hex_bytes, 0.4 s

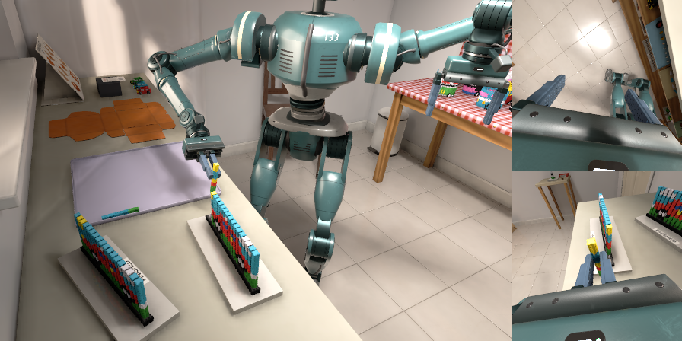R -95 500 812, 40 40 -82, -87 -11 -48, 13. L 472 266 730, 0 100 0, -95 0 30, 110. Base. Camera 628, 2 51 86, 100 -4 0

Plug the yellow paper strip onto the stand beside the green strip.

8227E3984827891908EC5800800800800800800000800800800
